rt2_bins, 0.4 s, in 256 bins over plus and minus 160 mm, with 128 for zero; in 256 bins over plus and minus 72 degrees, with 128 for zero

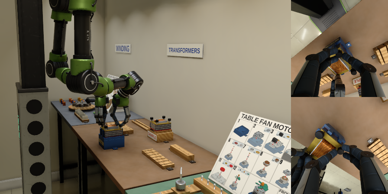R 302 -29 949, -3 -4 -100, 74 -68 1, 11, tips 0 -14 146, 12 14 147, -12 15 147. L 225 33 946, 3 -4 -100, 65 76 -1, 8, tips 0 15 143, 12 -12 146, -12 -9 145. Base. Camera -216 -1375 1340, 43 88 -17, 90 -44 2

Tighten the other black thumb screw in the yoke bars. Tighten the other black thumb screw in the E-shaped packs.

0 130 129 128 128 128 49 255 128 138 122 128 117 124 128 118 124 128 127 128 128 128 49 255 128 126 127 128 130 127 128 129 128 128 128 128
